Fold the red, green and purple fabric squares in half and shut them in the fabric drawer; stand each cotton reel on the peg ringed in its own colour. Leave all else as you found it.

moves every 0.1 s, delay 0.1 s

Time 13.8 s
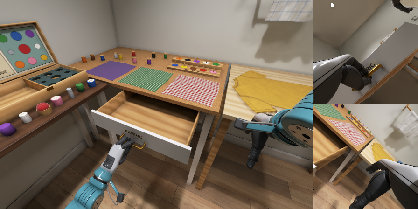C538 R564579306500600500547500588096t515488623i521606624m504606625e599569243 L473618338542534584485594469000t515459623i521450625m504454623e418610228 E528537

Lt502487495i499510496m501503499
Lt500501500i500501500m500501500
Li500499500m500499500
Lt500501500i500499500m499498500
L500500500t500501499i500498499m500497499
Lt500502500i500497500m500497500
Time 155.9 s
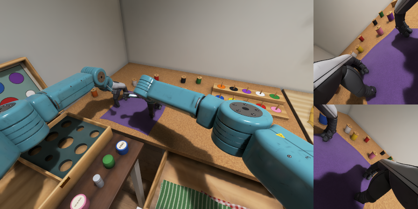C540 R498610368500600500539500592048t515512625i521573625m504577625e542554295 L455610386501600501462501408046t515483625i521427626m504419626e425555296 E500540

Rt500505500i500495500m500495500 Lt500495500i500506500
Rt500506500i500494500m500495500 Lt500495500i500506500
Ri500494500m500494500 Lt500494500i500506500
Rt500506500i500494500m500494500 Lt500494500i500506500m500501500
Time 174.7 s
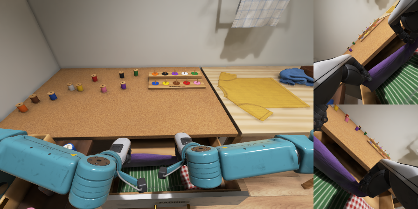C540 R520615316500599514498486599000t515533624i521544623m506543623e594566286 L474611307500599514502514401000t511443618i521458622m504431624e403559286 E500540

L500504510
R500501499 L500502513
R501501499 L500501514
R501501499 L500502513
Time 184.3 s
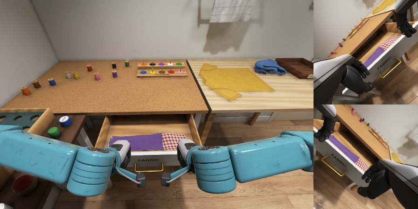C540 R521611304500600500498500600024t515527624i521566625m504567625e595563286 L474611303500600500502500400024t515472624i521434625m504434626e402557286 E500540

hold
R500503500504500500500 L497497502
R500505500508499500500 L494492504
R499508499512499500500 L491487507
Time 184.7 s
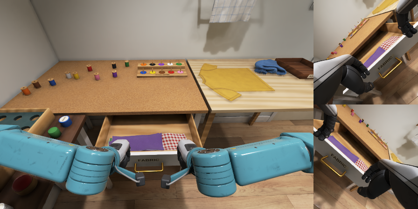C540 R521612304500600506498494600024t515527624i521566625m504567625e595564286 L473609304500600500502500400024t515472624i521434625m504434626e400555286 E500540

R499510499515499501500 L488485508500501500500
R498511499517498501500 L487484509
R498512499517498501500 L487484510500501500500
R499512499517499500500e493513497 L487484511
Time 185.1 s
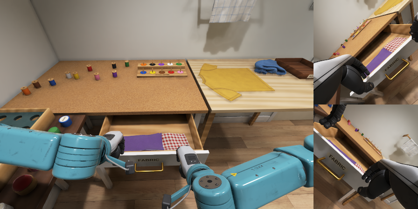C540 R520616305498596529496471596024t515527624i521566625m504567625e593570284 L467602308500600500500500400024t515472624i521434625m504434626e394551282 E500540

R500512500517499501500e492512498 L485485512
R499513500516499501500e493514496 L482485515
R498515501515499501500e495519491 L478485520
R498515502514499501500e498522486 L475485524500499500500
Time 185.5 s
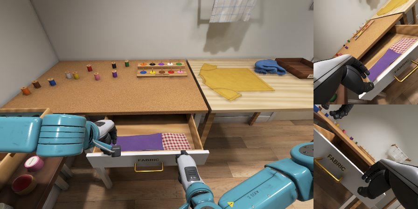C540 R520622306497586551495449586024t515527624i521566625m504567625e591577282 L460596314500600500500500400024t515472624i521434625m504434626e387546277 E500540

R499516502512499501500e500523484 L474487526500498500500
R499517503512499501500e500523484 L473488527
R499516503512499501500e499522483 L473488527501498500500
R499516502512499501500e498521482 L472487528
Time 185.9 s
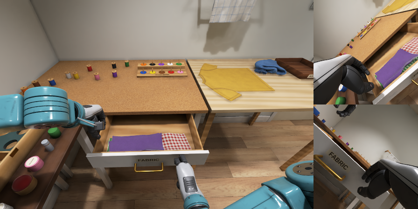C540 R519628307495575565495434575024t515527624i521566625m504567625e591586275 L448590325500600500503500400024t515472624i521434625m504434626e381542271 E500540

R499515502512500501500e497519482 L474488527500499500500
R499513502510500501500e497515486 L478490521500499500500
R499510502507499500500e498510490 L485493515
L492496508
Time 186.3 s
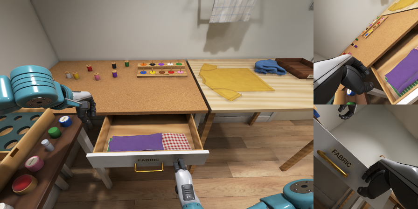C540 R519633309494565576495424565024t515527624i521566625m504567625e589593269 L439586335500600500504500400024t515472624i521434625m504434626e379541268 E500540

R500501500501500500500 L497499503500499500500
hold
hold
R500501502
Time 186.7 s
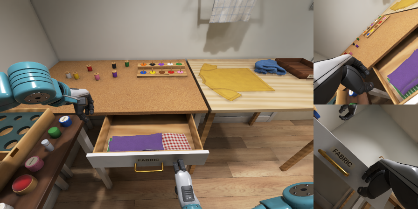C540 R519633309494564576495423564024t515527624i521566625m504567625e589593269 L438586336500600500505500400024t515472624i521434625m504434626e379540268 E500540

R500501505
R500500508
R500499510
R500499511
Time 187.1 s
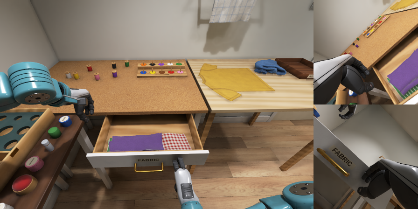C540 R519634312494564576495423564024t515527624i521566625m504566625e589593269 L438586336500600500505500400024t515472624i521434625m504434626e379540268 E500540

R500500513
R500500518
R500501523
R500500526e498492510
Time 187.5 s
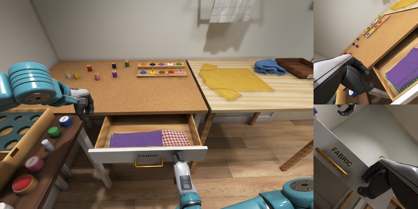C540 R519634319494564577495423564024t515527624i521566625m504565625e589591271 L438586336500600500505500400024t515472624i521434625m504434626e379541268 E500540

R500500527m500502500e497491511
R499500527
R499500527
R499500527m499503501
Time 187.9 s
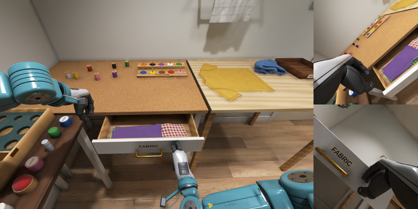C540 R518634330494564576495423564023t515527624i521566625m504565625e587589275 L438586336500600500505500400024t515472624i521434625m504434626e379540268 E500540

R499500527
R500500527e495493509
R500500527m500503501e494492509
R500499527e493494508
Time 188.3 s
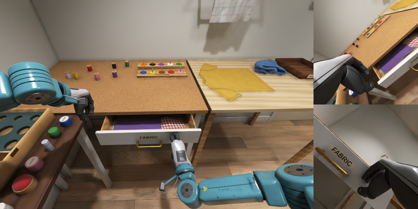C540 R518634342494564576495423564024t515527624i521566625m504566625e585586278 L438586336500600500505500400024t515472624i521434625m504434626e379540268 E500540

R500499527m500503501e493495507
R499500527e492496507
R499500527e491496507
R499500526m500503501e491496507
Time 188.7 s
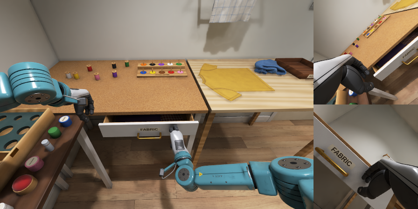C540 R518634353494564576495423564024t515527624i521566625m504567625e581584281 L438586336500600500505500400024t515472624i521434625m504434626e379540268 E500540

R500500525e490496506
R500500521
R500500516
R499500512
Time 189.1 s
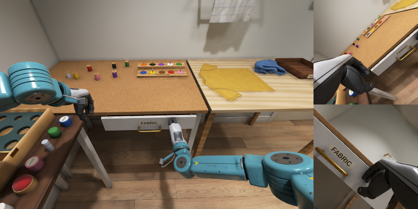C540 R518634363494564576495423564024t515527624i521566625m504567626e578583283 L438586336500600500505500400024t515472624i521434625m504434626e379541268 E500540

R500500511
R500500510
R500500510
R499500508m500501500
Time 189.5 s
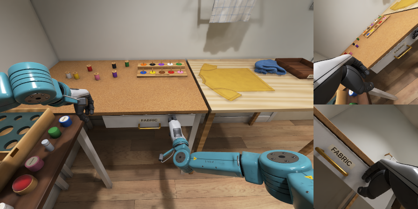C540 R518634367494564576495423564024t515527624i521566625m504567626e575583284 L438586336500600500505500400024t515472624i521434625m504434626e379541268 E500540

R500500506
R500500503
hold
hold
R501499494 L497500504t500505500i500495500m500495500
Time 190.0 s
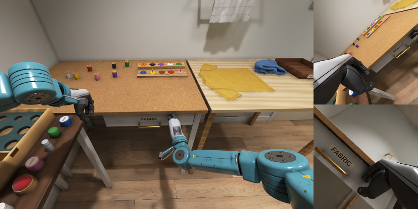C540 R518634368494564577495423564024t515527624i521566625m504566625e575583284 L438586336500600500505500400024t515472624i521434625m504434626e379540268 E500540

R502497485 L494501509500499500500t500511500i500489500m500489500
R504496475m500499500e518497497 L490501514t500512500i500488500m500488500
R506493469 L487501517500498500500t500509500
R511488469499497500500 L486502519
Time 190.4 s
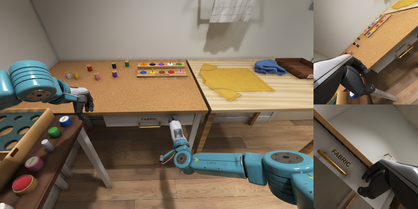C540 R519632360494564576495423564024t515527624i521566625m504567625e582582282 L435586340500600500506500400045t515483624i521423625m504423626e379541269 E500540

R515482473497494500500 L487502518501498500500
R520477480497493499500 L489501516501497501500
R522476484496492499500e540473493 L489501515
R522474486496491499500e539469491 L489501515500498500500
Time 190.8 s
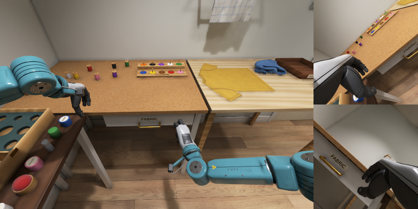C540 R526624350489567573489426566024t515527624i521566625m504566625e598574279 L430587347500600500510500400049t515486624i521421625m504421626e381541270 E500540

R522473486496490499500e538469486 L489501515500498500500
R523474486496490499500e537470482 L490501514500498500500
R524475487496491499500e535471479 L490502514500498500500
R525476489496491499500e532472476 L490501514500498500500
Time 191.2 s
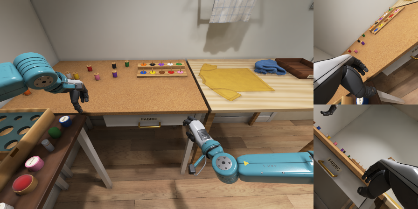C540 R535613344480572567478430568024t515527624i521566625m504566625e614562272 L425587354500600500512500401049t515486624i521421625m504421626e382542272 E500540

R526476490496492499500 L490501513
R528477491496492499500 L491501512501499500500
R529479491496492499500 L491501512501498500500
R530479492497492499500 L491501512
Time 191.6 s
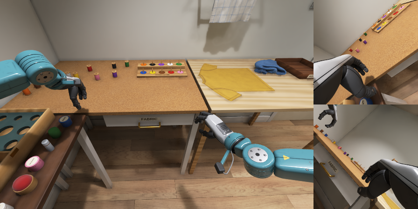C540 R546603339474576560469435569024t515527624i521566625m504566625e626551259 L421588359500600500515500401049t515486624i521421625m504421626e384542274 E500540

R530479493497492498500 L491501512500499500500
R529479492496492498500 L491501512500499500500
R528480492496492498500 L492500512500498501500e505497505
R523483494497493499500 L493500510e505496505
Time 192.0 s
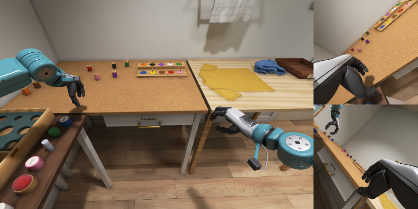C540 R559594335469579552459439568024t515527624i521566625m504566625e632544245 L417588364500600500517500401049t515486624i521421625m504421626e386542276 E500540

R517488496498495499500 L495500507
R509494498 L497500504
hold
hold
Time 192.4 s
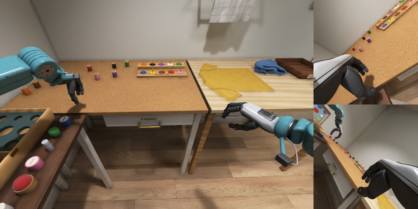C540 R565590333467581549454441567024t515527624i521566625m504566625e634542241 L415588367500600500518500402049t515486624i521421625m504421626e387541277 E500540

hold
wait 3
R500500501
hold
hold
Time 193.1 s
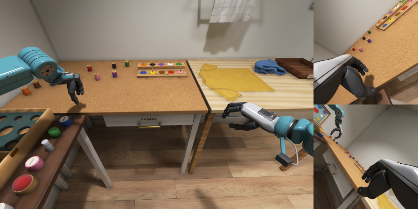C540 R565590334467581549454441567024t515527624i521566625m504566625e634542241 L415588367500600500518500402049t515486624i521421625m504421626e387541277 E500540

hold
B503500500
B509500499
B517499498
B525497497
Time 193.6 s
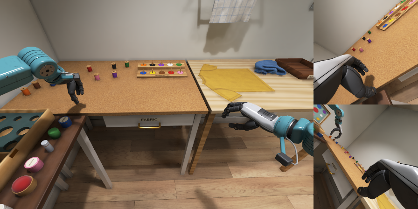C540 R565590334467581549454441567024t515527624i521566625m504566625e634542242 L415588367500600500518500402049t515486624i521421625m504421626e387541279 E500540

R500501501 B534496497
B542496496
B548496495
B554495495
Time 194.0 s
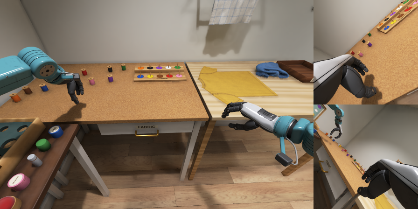C540 R565590334467581549454441567024t515527624i521566625m504566625e634542244 L415588367500600500518500402049t515486624i521421625m504421626e387541281 E500540

B559494495
B563494494
B565493493
B567493493
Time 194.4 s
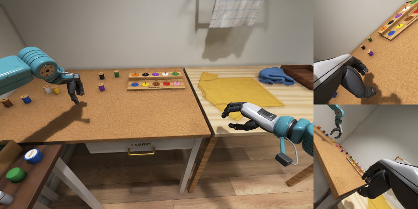C540 R565590334467581549454441567024t515527624i521566625m504566625e634542244 L415588367500600500518500402049t515486624i521421625m504421626e388541281 E500540

B568493493
B567494493
B565494494
L500500499 B562494494
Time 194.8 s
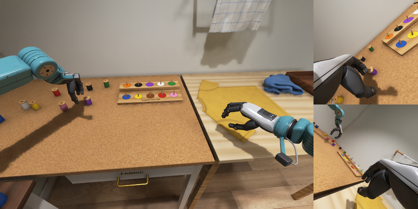C540 R565590334467581549454442567024t515527624i521566625m504566625e634542244 L415588367500600500518500402049t515486624i521421625m504421626e388541281 E500540

B558494494
B553494495
B547495496
B541496496
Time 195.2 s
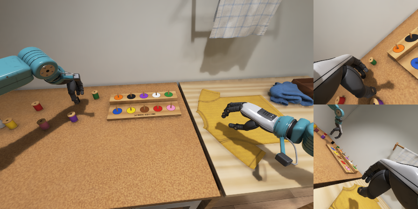C540 R565590334467581548454442567024t515527624i521566625m504566625e634542243 L415589367500600500518500402049t515486624i521421625m504421626e387541280 E500540

B533497496
B525498497
B516499499
B508499500
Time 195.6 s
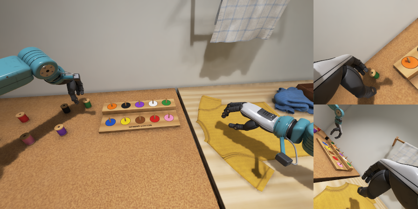C540 R565590334467581548454442567024t515527624i521566625m504566625e633542241 L415589367499600500518500402049t515486624i521421625m504421626e387541277 E500540

hold
hold
hold
hold
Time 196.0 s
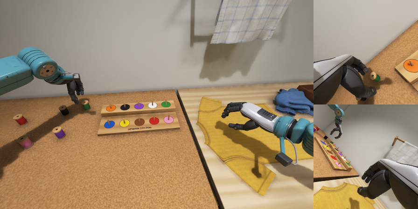C540 R565590334467581549454441567024t515527624i521566625m504566625e634542241 L415588367500600500518500402049t515486624i521421625m504421626e387541277 E500540

hold
hold
L499504504
L498508509
L498513514
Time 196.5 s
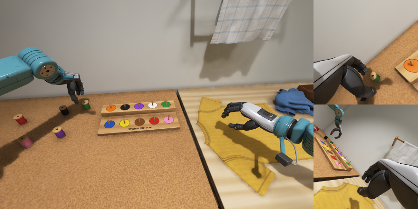C540 R565590334467581549454441567024t515527624i521566625m504566625e634542241 L415590368500600500518500402049t515486624i521421625m504421626e388542278 E500540

L498516516
L498518515
L499518511
L500517506
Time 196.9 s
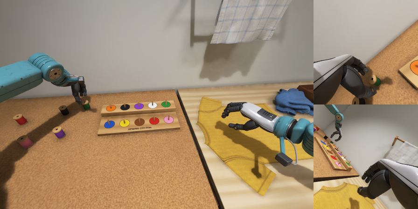C540 R565590334467581549454441567024t515527624i521566625m504566625e634542241 L414596374500600499518500402049t515486624i521421625m504421626e393546282 E500540

L500516502
L500516500
L499515500
L499513500
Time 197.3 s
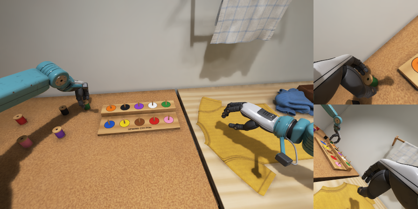C540 R565590334467581549454441567024t515527624i521566625m504566625e634542241 L414603375500600500518500402049t515486624i521421625m504421626e394549283 E500540

L500509500
L500505500
hold
hold
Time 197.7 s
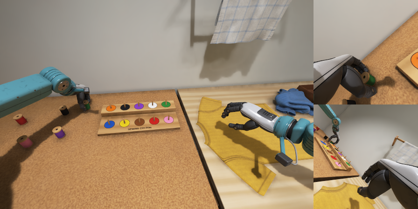C540 R565590334467581549454441567024t515527624i521566625m504566625e634542241 L414607375500600500518500402049t515486624i521421625m504421626e394550283 E500540

hold
Lt500493500i500506500m500506500
Lt500487500i500511500m500512500
Lt500487500i500512500m500513500
Lt500489500i500511500m500511500
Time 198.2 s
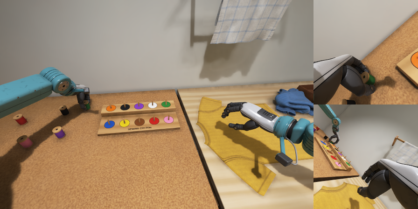C540 R565590334467581549454441567024t515527624i521566625m504566625e634542241 L414607375500600500518500402029t515475624i521431625m504431626e394550283 E500540

Lt500497499i500503499m500502499
Lt501493498i500504499m500502499
Lt501488497i500507498m500502498
Lt501488497m501503499
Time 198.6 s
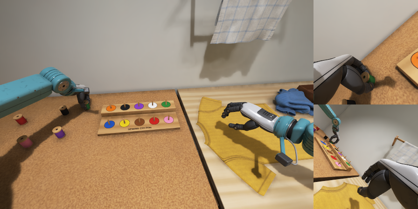C540 R565590334467581549454441567024t515527624i521566625m504566625e634542241 L414607375500600500518500402024t515472624i521433625m504434625e394550283 E500540

Lt501488497i500509498m501505499
Li499510498
hold
hold
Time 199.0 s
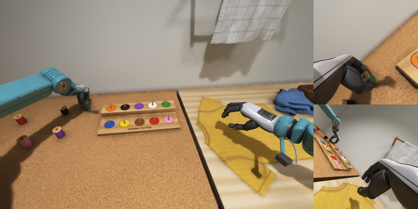C540 R565590334467581549454441567024t515527624i521566625m504566625e634542241 L414607375500600500518500402023t515472624i521434626m504435626e394550283 E500540

hold
L501493500
L501484500
L501475500
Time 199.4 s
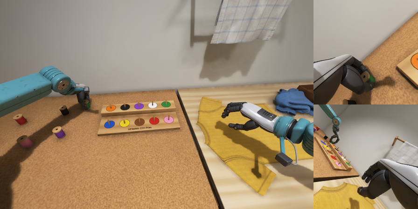C540 R565590334467581549454441567024t515527624i521566625m504566625e634542241 L414604375500600500518500402023t515472624i521434626m504435626e394549283 E500540

L501469500e498484500
L502466500e499482500
L504466500e500484501
L511469500500501499500e503486503
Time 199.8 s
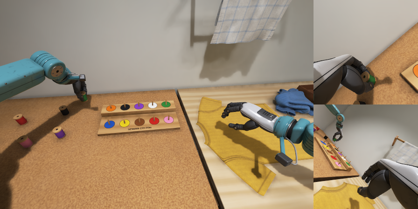C540 R565590334467581549454441567024t515527624i521566625m504566625e634542241 L415590375500600500518500402023t515472624i521434626m504435626e393542283 E500540

L520473500500503499500
L532482500500505500500
L542494499500507500500
L546499499500508500500
